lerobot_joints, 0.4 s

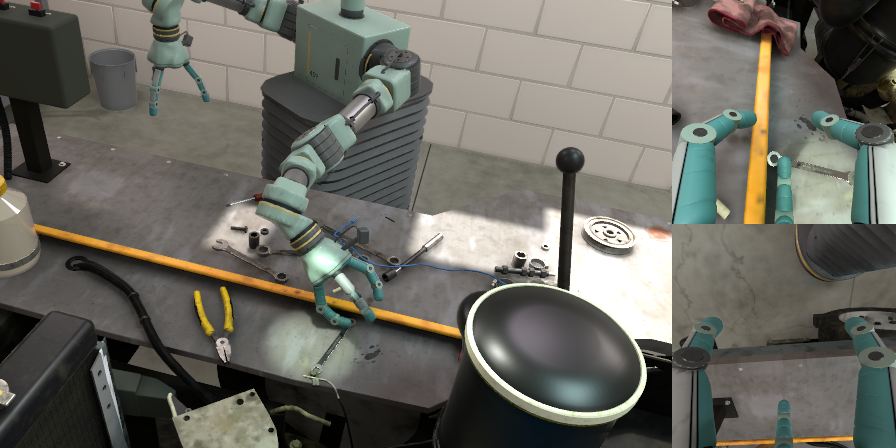R joints 113 25 -96 90 -107 114 117, 507 -106 121, 0 0 -100, 0 100 0, 142, tips 0 -82 147, 71 41 147, -71 41 147. L joints 77 12 53 38 54 99 -5, 550 652 27, -27 71 -65, 44 69 57, 69, tips 0 43 145, 37 -22 146, -36 -21 145. Torso joints 179. Camera 1146 1161 796, -56 -57 -60, -75 65 9
{"right_j1.pos": 112.8, "right_j2.pos": 25.2, "right_j3.pos": -96.5, "right_j4.pos": 90.5, "right_j5.pos": -107.3, "right_j6.pos": 114.1, "right_j7.pos": 117.2, "right_grip.pos": 100, "right_thumb_x.pos": 0.0, "right_thumb_y.pos": -81.8, "right_thumb_z.pos": 146.7, "right_index_x.pos": 70.7, "right_index_y.pos": 40.8, "right_index_z.pos": 146.7, "right_middle_x.pos": -70.7, "right_middle_y.pos": 40.8, "right_middle_z.pos": 146.7, "left_j1.pos": 77.0, "left_j2.pos": 12.1, "left_j3.pos": 53.1, "left_j4.pos": 38.4, "left_j5.pos": 54.0, "left_j6.pos": 99.0, "left_j7.pos": -4.5, "left_grip.pos": 49, "left_thumb_x.pos": 0.0, "left_thumb_y.pos": 42.8, "left_thumb_z.pos": 145.3, "left_index_x.pos": 37.3, "left_index_y.pos": -21.5, "left_index_z.pos": 145.5, "left_middle_x.pos": -36.5, "left_middle_y.pos": -20.5, "left_middle_z.pos": 145.0, "t1.pos": 178.8}

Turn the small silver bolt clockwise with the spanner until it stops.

{"right_j1.pos": 112.8, "right_j2.pos": 25.2, "right_j3.pos": -96.5, "right_j4.pos": 90.5, "right_j5.pos": -107.3, "right_j6.pos": 114.1, "right_j7.pos": 117.2, "right_grip.pos": 100, "right_thumb_x.pos": 0.0, "right_thumb_y.pos": -81.8, "right_thumb_z.pos": 146.7, "right_index_x.pos": 70.7, "right_index_y.pos": 40.8, "right_index_z.pos": 146.8, "right_middle_x.pos": -70.7, "right_middle_y.pos": 40.8, "right_middle_z.pos": 146.8, "left_j1.pos": 77.7, "left_j2.pos": 12.7, "left_j3.pos": 51.5, "left_j4.pos": 34.0, "left_j5.pos": 52.5, "left_j6.pos": 101.5, "left_j7.pos": 1.3, "left_grip.pos": 50, "left_thumb_x.pos": 0.0, "left_thumb_y.pos": 42.1, "left_thumb_z.pos": 145.4, "left_index_x.pos": 37.2, "left_index_y.pos": -21.9, "left_index_z.pos": 145.4, "left_middle_x.pos": -37.3, "left_middle_y.pos": -22.3, "left_middle_z.pos": 146.0, "t1.pos": 178.8}
